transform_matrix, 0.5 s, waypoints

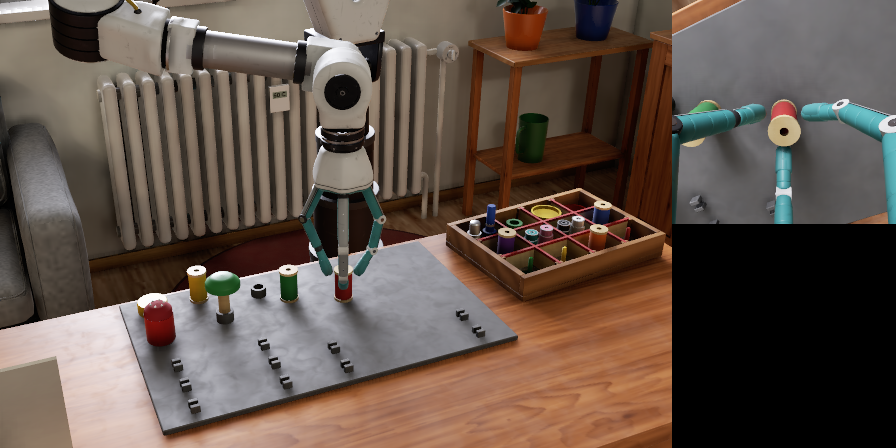R 479 -291 892, 0 0 -100, 87 50 0, 37, tips 0 -25 200, 21 12 199, -21 12 199. Base. Camera 1405 -830 1534, -77 44 -46, 50 87 -1
matrix: -0.501 0.865 -0.001 0.479 0.865 0.501 0.003 -0.291 0.003 0.001 -1.000 0.892; gripper: 0.037; thumb: 0.000 -0.025 0.200; index: 0.021 0.012 0.199; middle: -0.021 0.012 0.199
base: 0.000 0.000 0.000

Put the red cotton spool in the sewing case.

matrix: -0.501 0.865 0.000 0.479 0.865 0.501 0.003 -0.291 0.003 0.002 -1.000 0.892; gripper: 0.010; thumb: 0.000 -0.017 0.199; index: 0.014 0.007 0.199; middle: -0.014 0.008 0.199
